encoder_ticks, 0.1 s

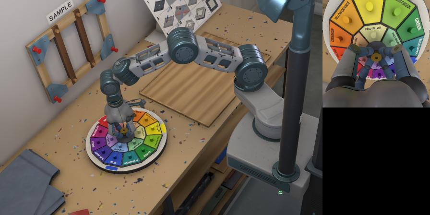R joints 28 -70 51 68 0 62 -43, 570 258 62, 0 0 -100, 7 100 0, 26, tips 0 -23 157, 23 0 158, 0 23 158, -23 0 158. Torso joints 577. Base. Camera -376 1017 1388, 48 -50 -72, -80 -58 -13
2363,1248,2623,2820,2046,2751,1556,26,0,-23,157,23,0,158,0,23,158,-23,0,158,577,0,0,2048

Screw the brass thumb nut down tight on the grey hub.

2352,1261,2614,2835,2045,2744,1879,23,0,-22,158,20,0,157,0,21,157,-21,0,157,577,0,0,2048
